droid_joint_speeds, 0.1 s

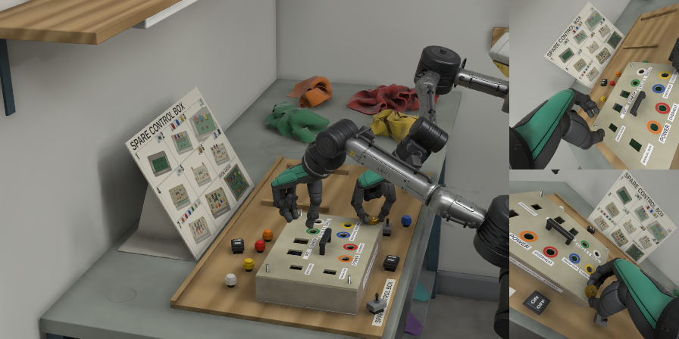R joints 117 5 -97 106 66 -87 101, 439 128 90, 1 0 -100, 100 4 1, 15, tips 8 32 123, 24 61 125, 7 62 125, -10 41 57, -22 41 52. L joints 110 79 -78 99 100 -72 -9, 541 359 183, -1 0 -100, -88 48 0, 30, tips 15 -24 124, 23 -69 126, 7 -69 125, -10 -40 66, -22 -39 59. Torso joints 170. Base. Camera 161 1782 898, 29 -88 -38, -95 -31 -2

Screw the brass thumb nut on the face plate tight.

[0.00, -0.01, 0.00, -0.01, 0.01, 0.00, 0.00, 1.00, 0.006, -0.011, 0.011, 0.000, 0.000, 0.000, 0.003, 0.009, 0.011, -0.001, 0.011, -0.011, 0.000, 0.000, 0.000, 0.00, 0.00, 0.00, 0.00, 0.00, 0.00, 0.00, 0.68, 0.000, 0.000, 0.000, 0.000, 0.000, 0.000, 0.000, 0.000, 0.000, 0.000, 0.000, 0.000, 0.000, 0.000, 0.000, 0.000, 0.000, 0.000, 0.00]
